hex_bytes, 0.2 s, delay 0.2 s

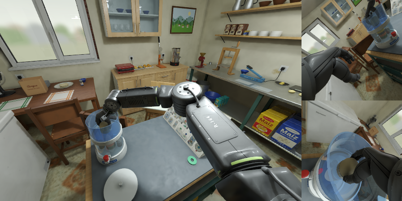R -242 431 435, 2 100 0, -92 2 40, 49, tips 11 10 104, 21 72 105, 5 72 105, -8 34 54, -18 33 48. L -490 406 124, -1 95 31, 2 31 -95, 40, tips 12 -13 104, 20 -66 105, 5 -65 105, -9 -33 56, -18 -32 50. Base. Head -26 32. Camera 667, 0 53 85, 100 0 0

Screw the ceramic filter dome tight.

8028027F67F07F9D6492E8008008008008008008007F47F38018007EE7FA8007F18008047FD80080080080B800800800800800800800800800800800800800800800800800800800800
